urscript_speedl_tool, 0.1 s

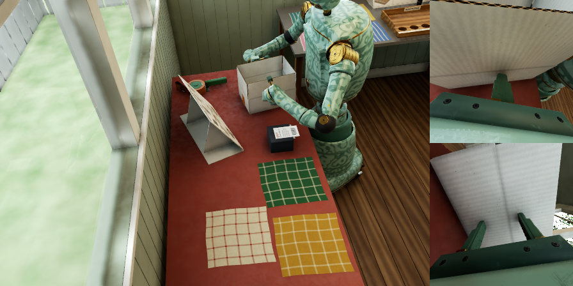R 125 1262 1818, 21 1 -98, 1 -100 0, 70. L 176 1259 1600, 8 68 73, 99 -1 -11, 0. Base. Camera 1353, -8 70 71, 99 11 0

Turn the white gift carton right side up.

speedl(in_tool([0.001, -0.017, 0.000, 0.00, 0.00, 0.00]), a=5) # right
rq_move(93) # right
speedl(in_tool([-0.016, -0.003, 0.012, 0.00, 0.00, 0.00]), a=5) # left
rq_move(255) # left
set_base([0.000, 0.000, 0.00])
